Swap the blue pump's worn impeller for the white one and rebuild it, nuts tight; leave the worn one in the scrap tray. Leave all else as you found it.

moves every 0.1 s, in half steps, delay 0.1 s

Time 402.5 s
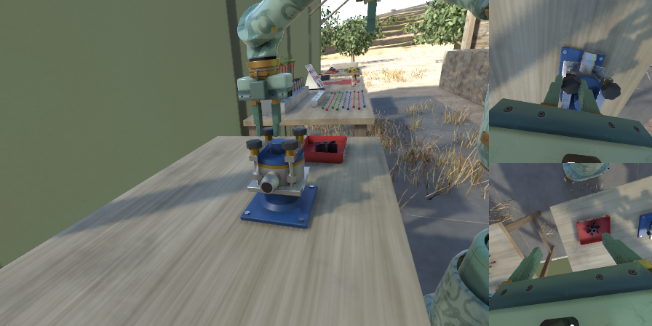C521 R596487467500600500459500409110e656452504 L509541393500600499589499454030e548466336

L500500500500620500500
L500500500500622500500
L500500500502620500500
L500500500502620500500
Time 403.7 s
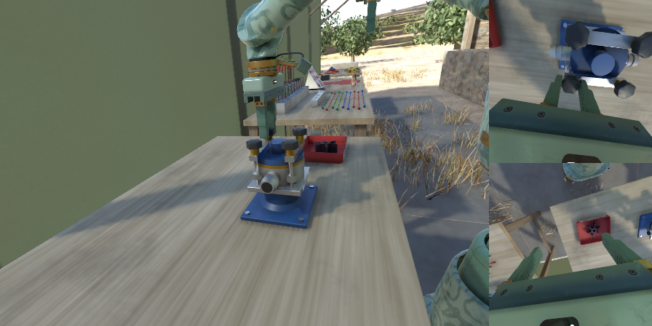C521 R596487468500600500459500409110e656452504 L508541393500600499452500412042e548466336

L502500498
L502498498500498500500
L502480500500478500500
L502462500500452500500
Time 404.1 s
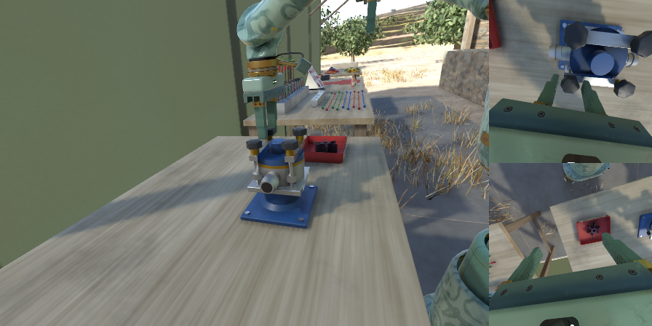C521 R596487468500600500459500409110e656452504 L508541393500600499451500413043e548466336

L502464498500426500500
L503476492500408500500
L504482485500400500500
L503484481500398500500
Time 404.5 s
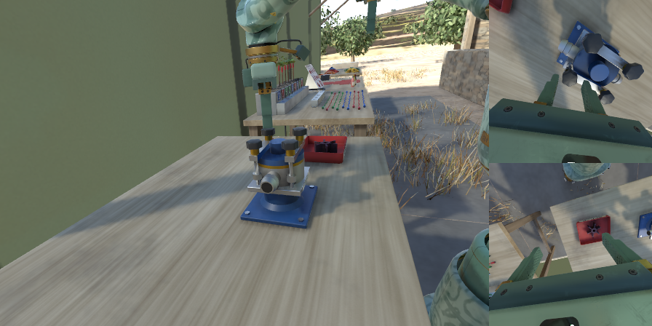C521 R597487468500600500459500409110e656452504 L509534392500600499502499400043e548462335

L505490481500398500500
L504494485500398500500e504486487
L504494487502398500500
L505494489502398500500
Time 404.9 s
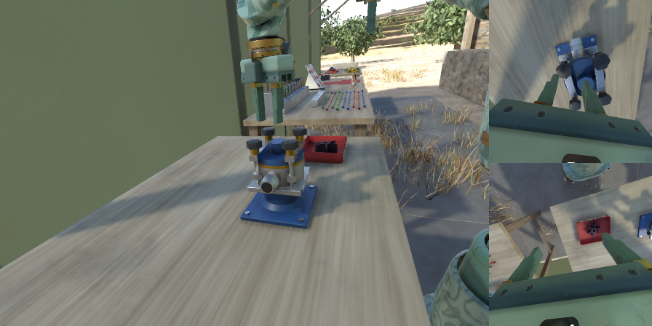C521 R596487468500600500459500409110e656452504 L510532388500600499572499430043e549459331

L504496487500398500500
L504498485500396500500
L504498485500398500500
L506496483500398500500
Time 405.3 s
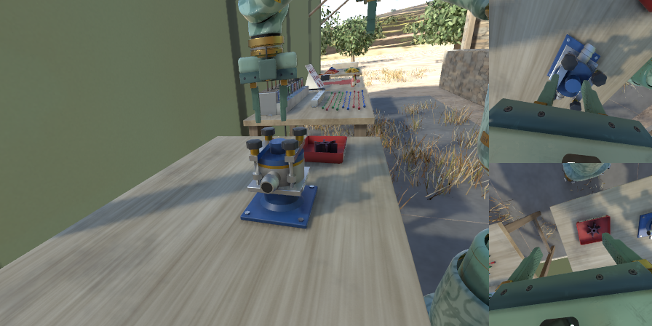C521 R596487468500600500459500409110e656452504 L510531386500600499600500502043e549457328

L506496483500398500500e499504476
L506498483502396500500
L505500481502396500500
L505498481500398500500
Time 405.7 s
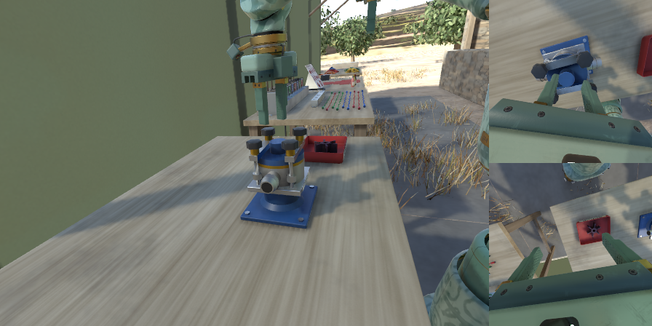C521 R596487468500600500459500409110e656452504 L511531382500600500569501572043e549457323

L505498481500398500500
L505498481500398500500
L505498481500398498500
L505498481500398498500
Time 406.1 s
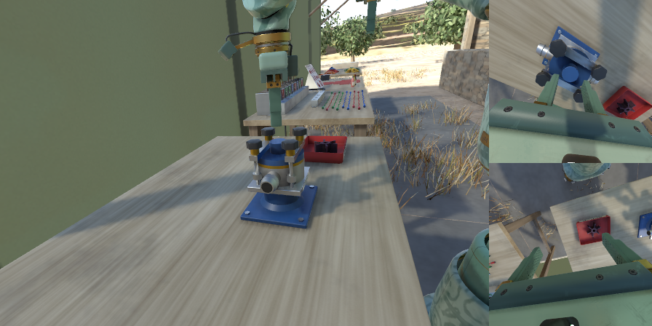C521 R596487468500600500459500409110e656452504 L512531378499600499498501600043e549457319

L507500481500396500500
L505500481500396500500e504494483
L506500483500398500500e504492487
L506500485500398500500e504496485
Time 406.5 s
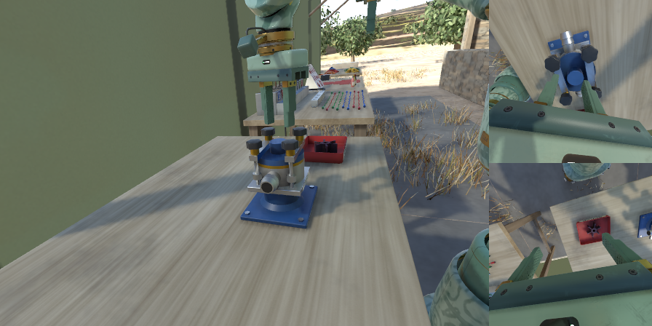C521 R596487468500600500459500409110e656452504 L513531374500600499428501569043e550456315

L504500485502396500500e504496485
L504500485502396500500e502502484
L504498485500398500500e500508484
L504500487500402500500
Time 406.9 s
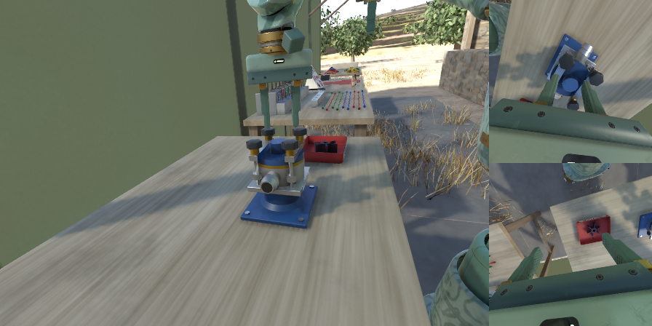C521 R596487468500600500459500409110e656453504 L514531371500600500400500498043e550456312

L503500492500430500500
L503498495500464500500
L502498498500480500500
L502500498500484500500
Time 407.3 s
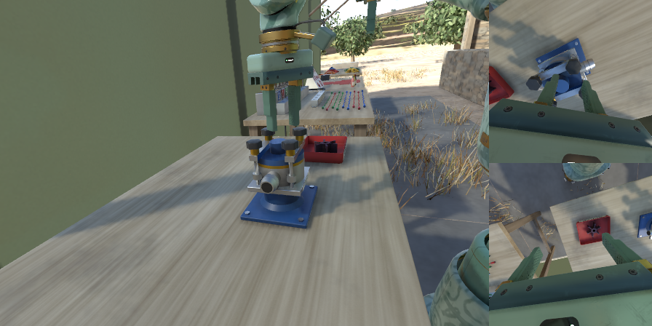C521 R596487468500600500459500409110e656453504 L515531369499600499415499447043e551456309

L501500496500484500500
L502500498500484500500
L502500498500486500500e494522489
L504500501500488498500e485560478
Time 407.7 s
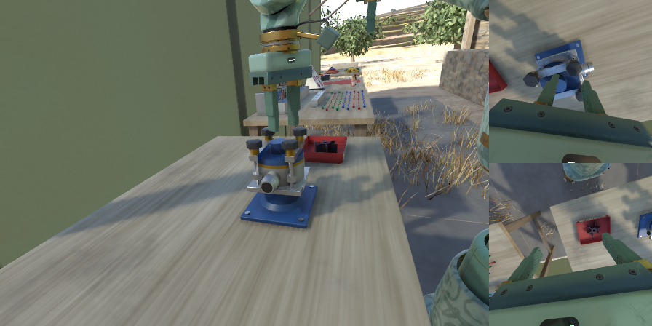C521 R596487468500600500459500409110e656453504 L515531368499600499423499436043e551457309

L507502503500486498500e482596476
L501502494500482500500e488606473
L497498490502480500500e495576482
L501500490500476500500e499566492
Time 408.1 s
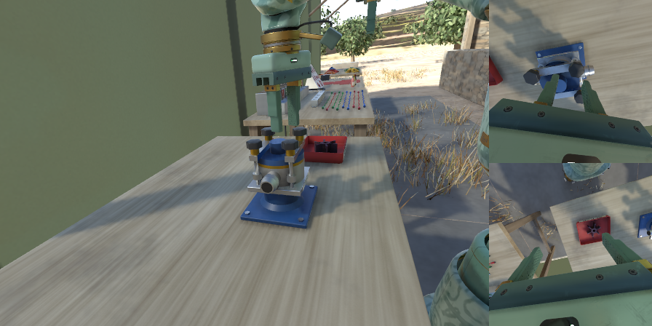C521 R596487468500600500459500409110e656452504 L516531368500600499430499428043e547474304

L505504489500468500500e500584498
L504508485500460500500e506594499
L503508481500458500500e508582503
L504504487500472500500e507548503
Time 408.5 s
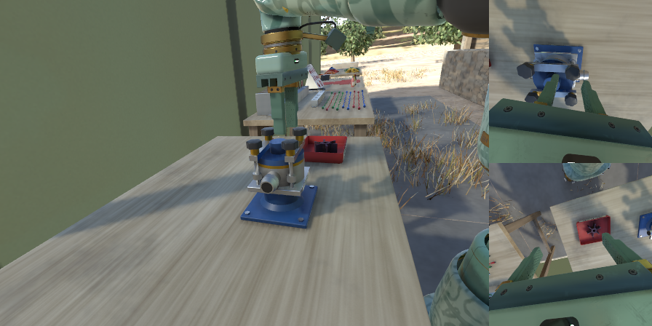C521 R596487468500600500459500409110e656452504 L516532366500600499450499414043e548492303

L503502495
hold
hold
L502514502
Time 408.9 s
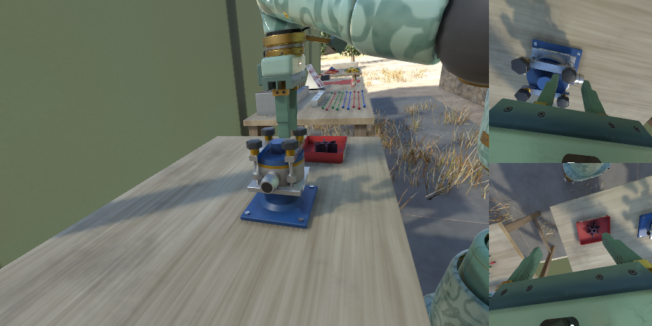C521 R596487468500600500459500409110e656452504 L516533364500600500461500408043e549498303

L505528503500502500500
L505534503
L502530502500502500497
L502520500
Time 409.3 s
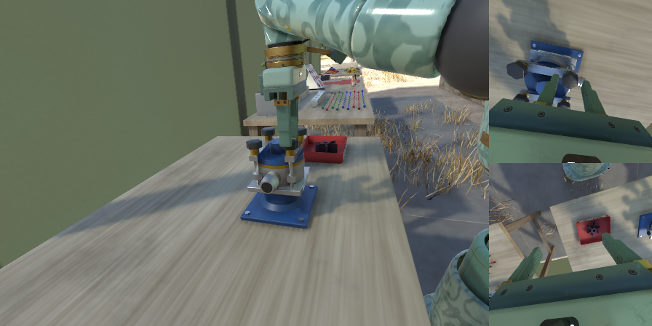C521 R596487468500600500459500409110e656452504 L517538365500600499460499408043e549501304

L502510500500508500460
L502502500500548500460
L500498500500594500460
L500498500500614502466
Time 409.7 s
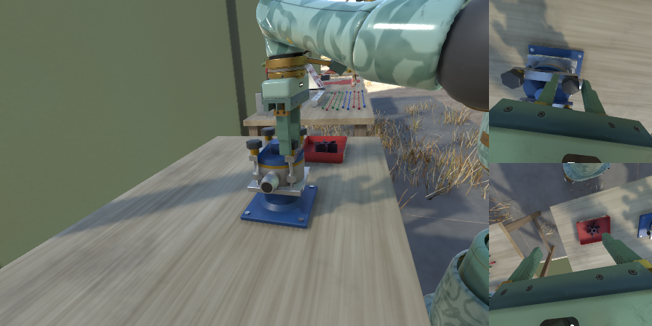C521 R596487468500600500459500409110e656452504 L517541365500600499446499416034e550502303

L500498500500616502500
L500498500500616500500
L500498500500616500500
L500498500500618502500
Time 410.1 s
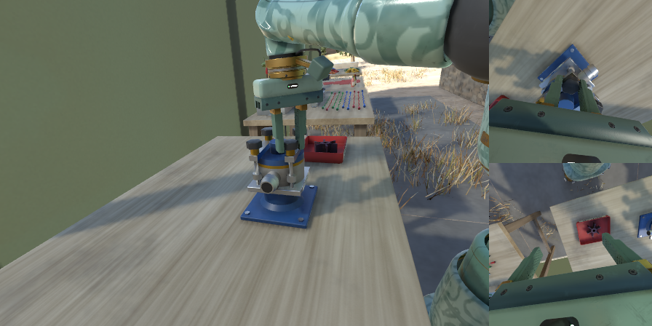C521 R597487467500600500459500409110e656452504 L517541365500600499401500488029e549497302

L500498500500618502500
L500498500500618502500
L500498500500616502500
L500498500500618502500
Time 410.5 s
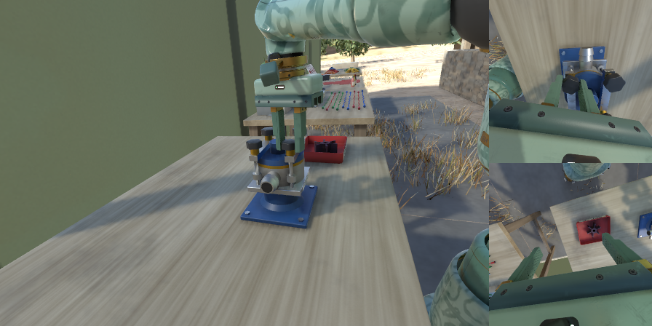C521 R597487467500600500459500409110e656452504 L517541365500600499429501570029e548491301

L500498500500618502500
L500498500500618502500
L500498500500612502500
L500498500500586500500
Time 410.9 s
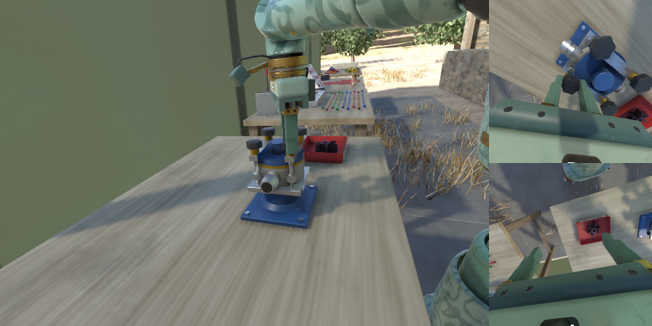C521 R597487467500600500459500409110e656452504 L517541364500600499509501600029e548486300

L502500500500474500500
L502500500500444500500
hold
hold
